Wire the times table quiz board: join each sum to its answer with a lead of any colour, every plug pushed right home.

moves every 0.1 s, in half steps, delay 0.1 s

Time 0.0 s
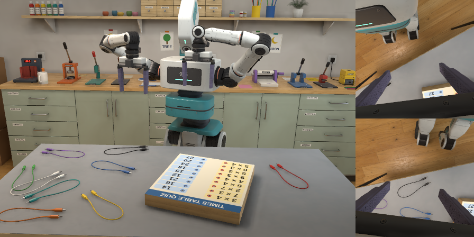C517 R445590655500600500592500462128e404535716 L527582657500600500592500462128e599528643

hold
R500496500 L500496500
R500482500e500482500 L500482500e500482500
R500466500e500464500 L500466500e500464500
R500454500e500456500 L500454500e500456500
R500448500e502456499 L500448500e498456501
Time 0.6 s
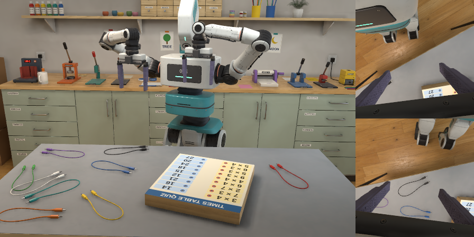C517 R445584655500600500592500462128e404531716 L527576657500600500592500462128e599524644

R502452499e502456499 L500452500e498456501
R500458500e500458500 L500458500e500458500
R500460500e500460500 L500460500e500460500
R500462500e500460500 L500462500e500460500
R500466500e498460501 L500466500e502460499
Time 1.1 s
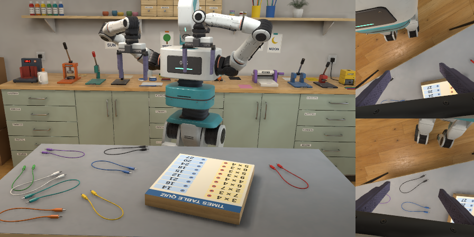C517 R446572655500600500592500462128e404519716 L527563656500600500592500462128e599512644

R500478500e496468502 L500478500e501468497
hold
R500500500 L500500500
hold
hold
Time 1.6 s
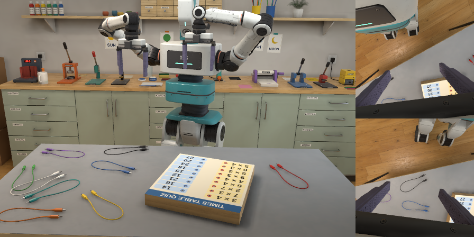C517 R445568655500600500592500462128e404513716 L527560656500600500592500462128e599506643

hold
B497500500
B486500500
B471500500
B458500500
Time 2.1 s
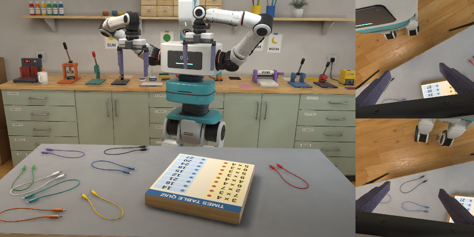C517 R447568658500600501592500462128e405513718 L528560659500600501592500462128e600506646

B453500500
B457500500
B469500500
B486500499
B499500495
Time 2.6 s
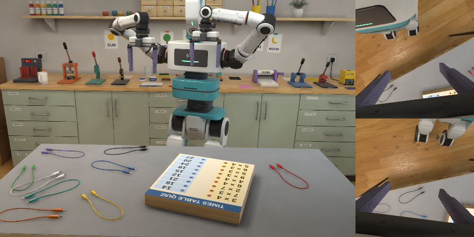C517 R455567679500600500592500462128e413513739 L537559681500600500592500462128e609506666

B503500486
B502500476
R500498504 B500500465
L499498503 B500500455
R498500501 B500500447
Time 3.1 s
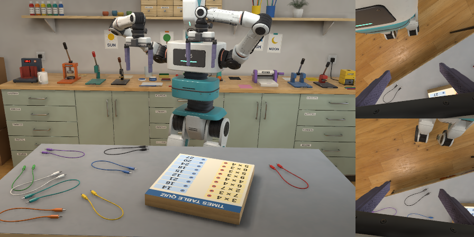C517 R448568685500600500589500454128e412513747 L529560679500600500589500454128e602506661

B500500440
B499500434
R499500503 B499500429
B500500425
L498500501 B500500423
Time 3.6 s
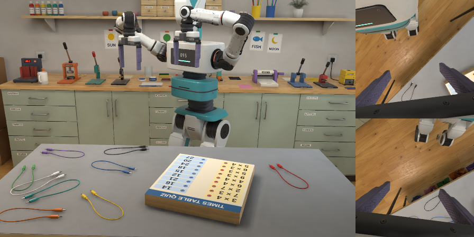C517 R433568709500600500574500433128e414513777 L510559683500600500574500433128e578506647

R500500500 B500500422
B500500423
B500500426
B500500430
B500500434
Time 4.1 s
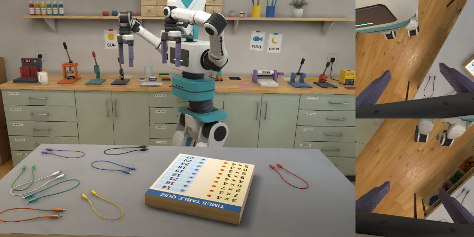C517 R424568740500600500552500414128e425513811 L490560693500600500552500414128e544506639

B500500441
B500500449
B500500457
R501500497 L501500497 B500500466
B500500477
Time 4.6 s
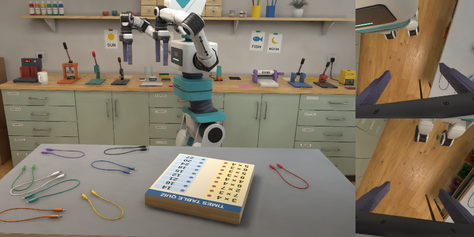C517 R423568762500600500533500406128e440513833 L478560703500600500533500406128e518505639

B500500488
R498500496 L502500499 B503500496
R499500498 B513500500
B527500501
B540500501
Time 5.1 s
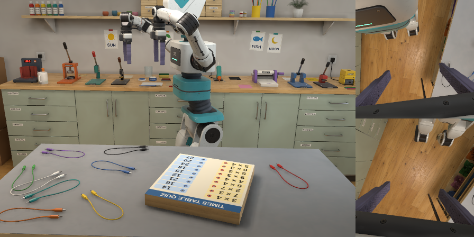C517 R420567764500600500530500405128e441513836 L474559703500600500530500405128e511506639

B550500501
B556500500
B558500500
B554500500
B547500501
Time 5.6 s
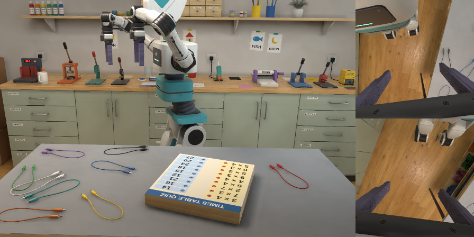C517 R389568754500600500530500405128e409513825 L443560693500600500531500405128e480506629

B536500501
B522500500
hold
B500500503
B500500509
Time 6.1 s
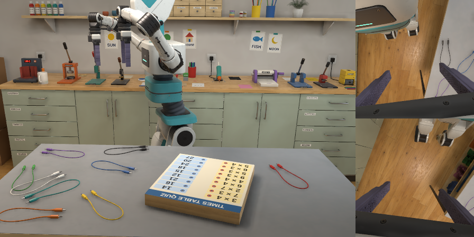C517 R379568751501600500531500405128e399513822 L432560690500600500531500405128e469506626

B502500516
B504500521
R499500498 B505500527
L502500499 B506500532
B507500538
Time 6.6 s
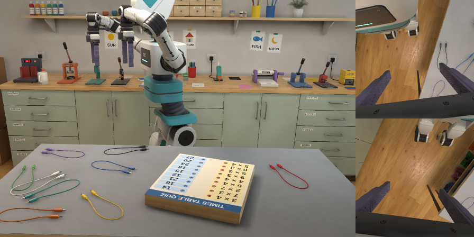C517 R377568741500600500538500407128e392513815 L435559685500600500538500408128e476506624

R499500498 B508500543
B509501548
B509501552
B510501557
B511500562
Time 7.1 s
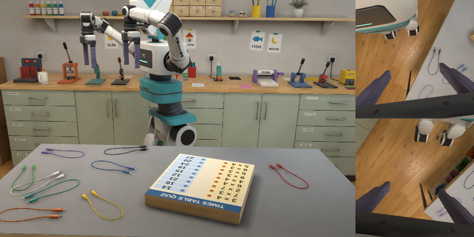C517 R375568716500600500556500417128e374513790 L443560673500600500556500417128e497506622

B511500565
B512501569
R502500499 L502500499 B512501572
B513501575
B513501577
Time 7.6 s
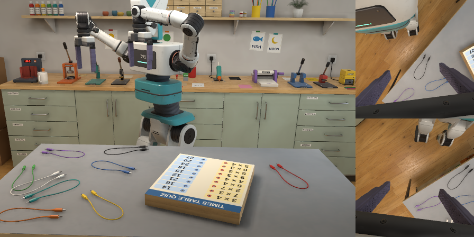C517 R379568687500600501574500433128e361513762 L456560662500600500574500433128e517506624

B514501579
B514501581
B514501583
B514501583
B515501583
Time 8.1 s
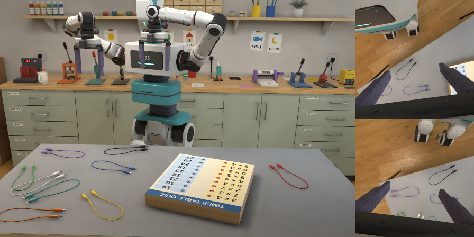C517 R394568652500600501591500459128e354513719 L475560652500600500591500459128e545506635

B515501583
B514501583
B514501582
B514501581
B514501579
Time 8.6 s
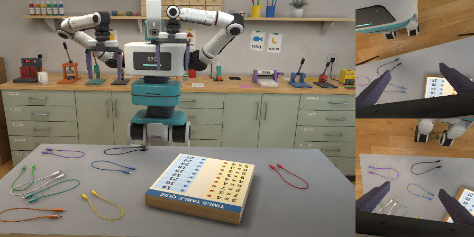C517 R420568623500600501600500490128e361513674 L497560648500600500600500490128e569506655

B513501577
B513501575
B512501572
B512501568
B511501564
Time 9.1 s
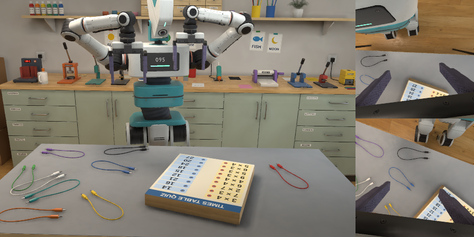C517 R451568605500600500598500519128e380513636 L517560651500600500598500519128e584506679

B511501561
B510500557
B509500552
B508500547
B507500542
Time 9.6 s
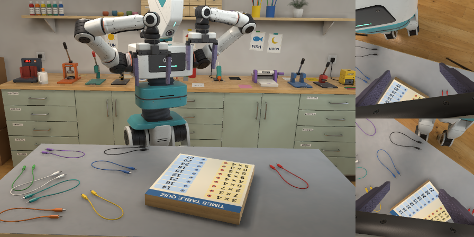C517 R477568598500600500591500540128e402513611 L531560658500600500591500541128e591506700

B506500537
B505501531
B505501525
R498500501 B504500520
L499500498 B502500514
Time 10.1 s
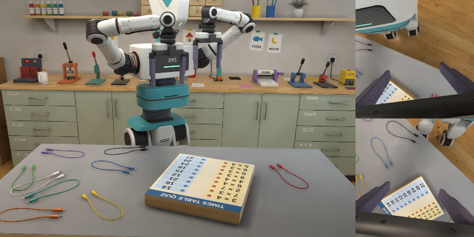C517 R492568596500600500586500551128e417513600 L539560663500600500586500552128e592506713

R497500499 B501500508
hold
hold
R487510490500502500460
R469520478498506501460
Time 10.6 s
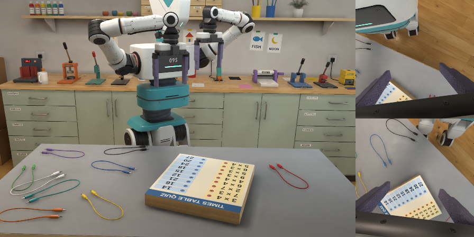C517 R494568596500600500585500553128e420513598 L540560663500600500585500553128e592506715

R445534463495512504460
R427546451493518505500
R416554442492524506460e434532502
R410556438490528507460e436532508
R410556438488530507460e439538509
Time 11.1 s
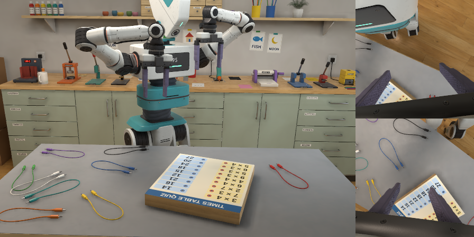C517 R475580584496600495592506538066e406520597 L540560663500600500585500553128e593506715

R410558438488530507473e441542510
R410558438486530508500e444544511
R410558438485530506500e447544514
R410556438485530506500e449544518
R410556438485528506500e452544521
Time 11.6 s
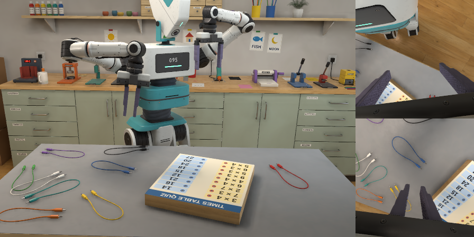C517 R448597565486598485599515506028e387535601 L540560663500600500585500553128e593506715

R410558438485528504500e459546520
R410558438484528503500e458542524
R410556438484528503500e466544521
R411554436484528503500
R410558437483528501500
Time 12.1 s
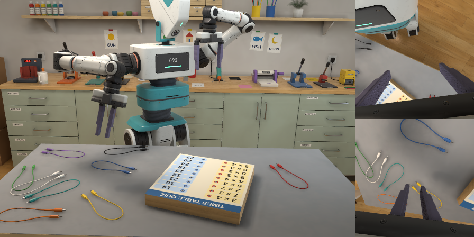C517 R425612550478595477596517480028e378545607 L540559663500600500585500553128e592506715

R410558438481528502500
R410556438481528502500
R411556436480526500500
R411556436480526500500
R412556438480526498500
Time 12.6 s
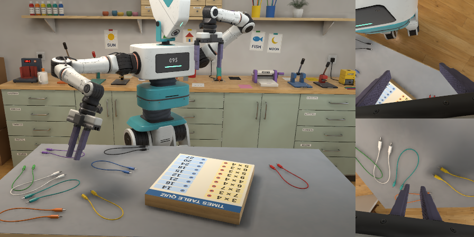C517 R397630532469590468586512450028e373553611 L540560663500600500585500553128e592506715

R414556437480526498500
R414556437480524498500e513514486 Le500500500
R420552441482518499500e518514481
R430546449487514499500e523510477
R455530461492508497500e521510482
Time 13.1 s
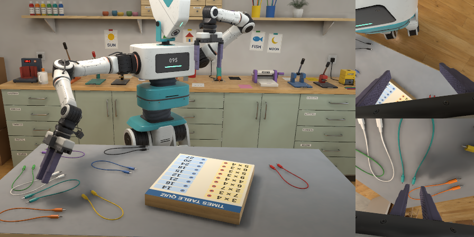C517 R374645516463584461574502433028e377556607 L540560663500600500585500553128e592506715

R476516475
R490506487497500499500
hold
R502500499
hold
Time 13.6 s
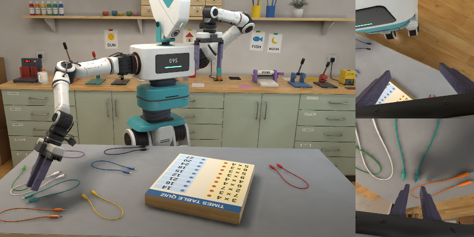C517 R370647513463584460573500432028e378557605 L540560663500600500585500553128e592506715

hold
hold
hold
R502500499
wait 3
R500522500500502500500
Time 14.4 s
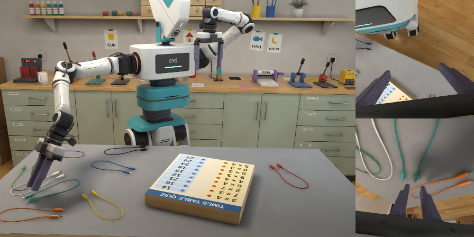C517 R370647513463584460573500432028e378557605 L540560663500600500585500553128e592506715

R500544500501504502500
R502548499
R502542499500502500500
R500530500
R500518500
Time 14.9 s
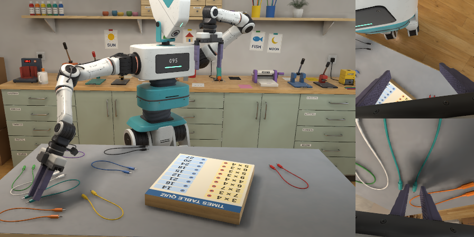C517 R370658513462584461572500430028e384560601 L540560663500600500585500553128e592506715

R500508500
hold
R500506500
R500506500500500500472
hold
hold
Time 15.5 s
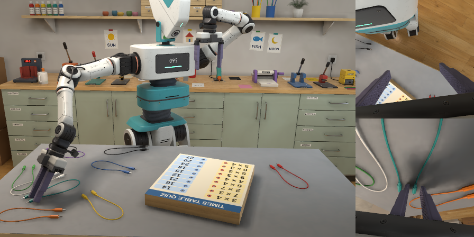C517 R370658513461583461572500430027e384560600 L540560663500600500585500553128e592506715

hold
hold
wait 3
R506488504
R518470512
R540450526501500497500
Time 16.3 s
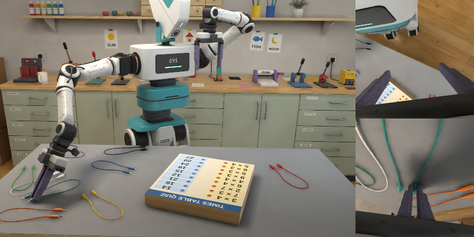C517 R372657514461584461572500430011e383560601 L540560663500600500585500553128e592506715

R561444541
R582456554499502498500
R596470561498502496500
R603480567499502494500
R606484570501504491500
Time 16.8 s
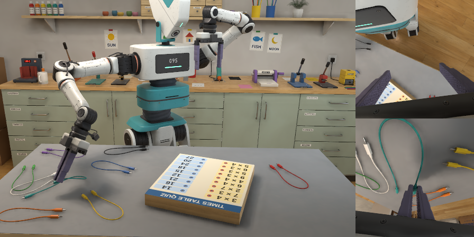C517 R392645527464584460571497430011e376556608 L540560663500600500585500553128e592506715

R606484570501506487500
R607486572500506485500
R607486572498508481500e512492488
R608486569499510477500e513490486
R608486565500512470500e514494487
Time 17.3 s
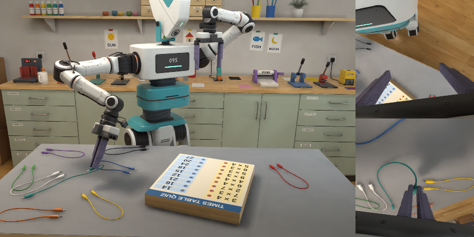C517 R422640546474588460565486426011e377555606 L540559663500600500585500553128e592506715

R610486559501514467500e516496487
R616484546501516461500e521496482
R619484529501518456500
R619484508504522453500
R618486486506524447500
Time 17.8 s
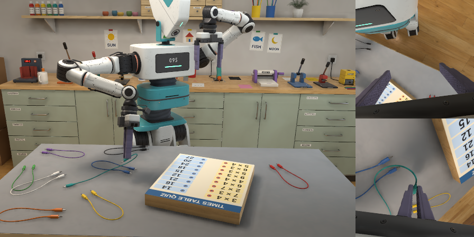C517 R457636558503593462540464416011e384554600 L540560663500600500585500553128e592506715

R614486473507524445500
R606488468508524442500
R599492466512524442500
R592496467514522442500e508512494
R584498468517522443500e508510494
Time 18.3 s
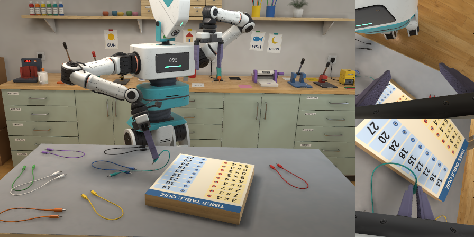C517 R486633549543584466499463407011e389557597 L540560663500600500585500553128e592506715

R579498471519520444500
R578500473522518445500
R575502472525518446500
R572506471522514454500
R565508470517510462500
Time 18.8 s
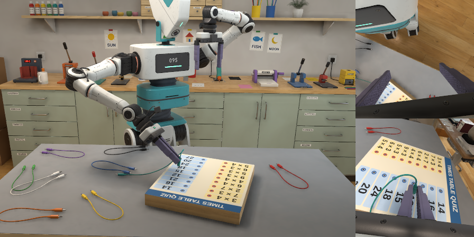C517 R506633543572563472472489405011e394562594 L540560663500600500585500553128e592506715

R551510476509508476500
R530512485504504489500
R514506492
hold
hold
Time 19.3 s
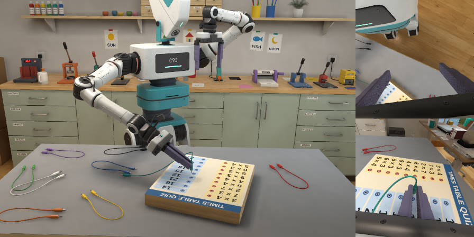C517 R516635538580553472467501406011e401571592 L540560663500600500585500553128e592506715

hold
hold
hold
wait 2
R499506503
R499512503
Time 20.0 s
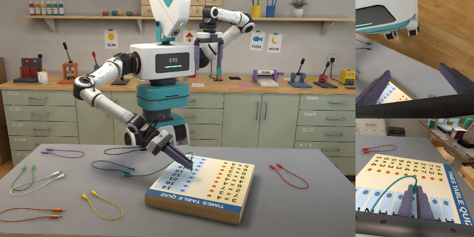C517 R516635538580553472467500406011e401571592 L540560663500600500585500553128e592506715

R499516503
R498516501
R500520500
R500520500
R500520500
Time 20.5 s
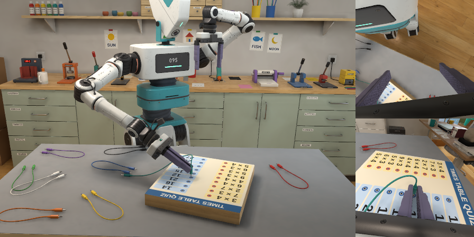C517 R515640539580553472467500406011e402575593 L540560663500600500585500553128e592506715

R500516500
R498512501
R498510501
hold
hold
R498516501
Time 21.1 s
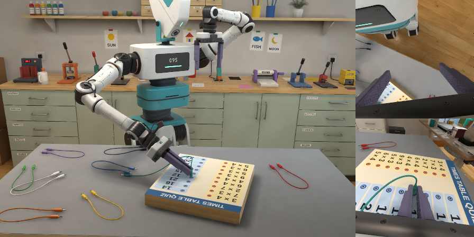C517 R516642539580553472467500406011e402576593 L540560663500600500585500553128e592506715

R496526502
R494534502
R493542503
R493542503502500506500
hold
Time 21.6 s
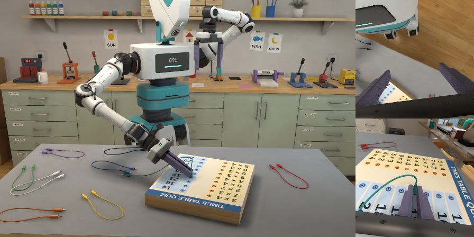C517 R516644539581551471467500406011e402580595 L540560664500600500585500553128e592506715

hold
hold
R493526503
R494516502
R494506502
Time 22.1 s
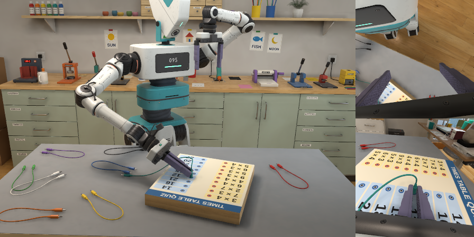C517 R516644539581551471467499406011e402580595 L540560664500600500585500553128e592506715

R496498502
hold
hold
R496496502500500500510
hold
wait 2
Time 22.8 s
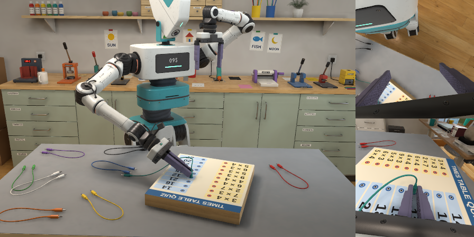C517 R516644539580553472467500406011e403577593 L540560663500600500585500553128e592506715

hold
hold
hold
R502500499
R502500499
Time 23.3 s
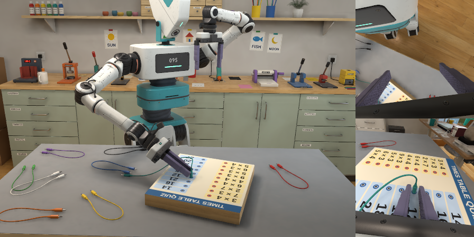C517 R515643539580553472467500406021e402577593 L540560663500600500585500553128e592506715

hold
hold
R493494503
R483484507
R472470510
R462456514502500504507
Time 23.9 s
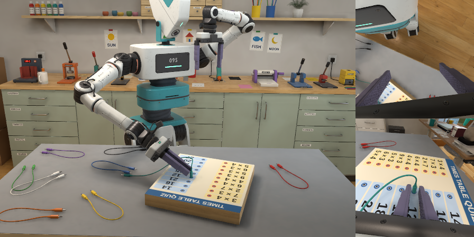C517 R514642540580553472467500406021e400575594 L540560663500600500585500553128e592506715

R459440516505498511500e460446508
R459432516507498521500e466442508
R459436516509498537500e487442499
R457444516512498549500e509448490
R449472518514498557500e526458484
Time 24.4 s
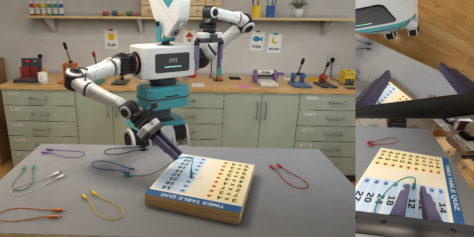C517 R501624544567570476468498405028e392558595 L540560663500600500585500553128e592506715

R440502523514498559500
R432524525516498558500
R427538527516498558500
R427542527516496558500
R427542527517496560500
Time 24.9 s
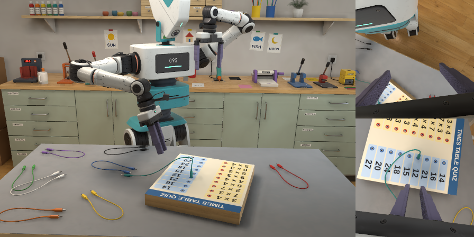C517 R485627550526596488471496405028e401552591 L540560663500600500585500553128e592506715

R428542529519496559500
R428544529518498558500
R426544530517498556500e572506484
R425542528517496554500e570508490 Le500500500
R427542527515496546500
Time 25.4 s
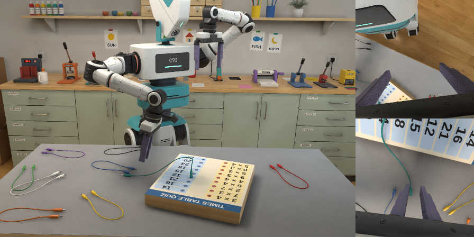C517 R465638558472596505475498403028e418552585 L540559663500600500585500553128e593505715

R434536524511498535500
R451526517506500519500
R468518512503500507500
R485508506501500502500
hold
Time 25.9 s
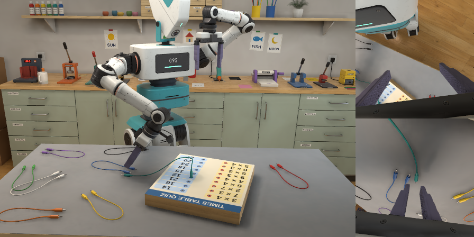C517 R449647563447584513477500403028e424557585 L540560663500600500585500553128e592506715

hold
hold
hold
R499526494500492500496
R498550490500486500500
R497546493500490500500
